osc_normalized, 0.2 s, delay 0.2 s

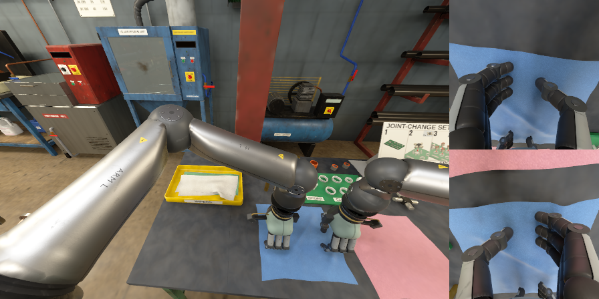R 399 -322 9, 0 0 -100, -100 -3 0, 33, tips 0 -26 145, 23 25 146, 0 25 146, -23 25 147. L 388 -134 11, 0 -1 -100, 100 4 0, 34, tips 0 26 145, 23 -24 147, 0 -25 146, -23 -25 147. Base. Head 6 37. Camera 141 6 561, 79 8 -61, 10 -100 0

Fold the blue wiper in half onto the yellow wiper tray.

[-0.004, -0.001, -0.002, 0.000, 0.000, 0.000, 0.46, 0.000, 0.000, 0.000, 0.000, 0.000, 0.000, 0.000, 0.000, 0.000, 0.000, 0.000, 0.000, 0.000, 0.000, 0.000, 0.000, 0.000, 0.000, 0.47, 0.000, 0.000, 0.000, 0.000, 0.000, 0.000, 0.000, 0.000, 0.000, 0.000, 0.000, 0.000, 0.000, 0.000, 0.000, 0.000, 0.000]
